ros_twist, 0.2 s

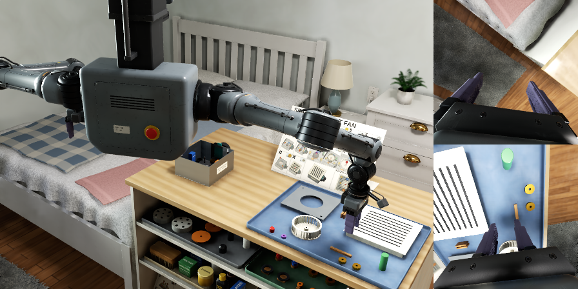R 55 -680 100, 0 0 -100, -91 42 0, 37. L 331 401 181, 1 0 -100, 0 -100 0, 94. Base. Camera -1273 -488 1004, 88 18 -44, 20 -98 2

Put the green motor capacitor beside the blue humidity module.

right_twist: {linear: {x: -0.147, y: -0.192, z: -0.019}, angular: {x: 0.00, y: 0.00, z: 0.00}}
right_gripper: {position: 0.037}
left_twist: {linear: {x: 0.000, y: 0.000, z: 0.000}, angular: {x: 0.00, y: 0.00, z: 0.00}}
left_gripper: {position: 0.094}
cmd_vel: {linear: {x: 0.000, y: 0.000}, angular: {z: 0.00}}
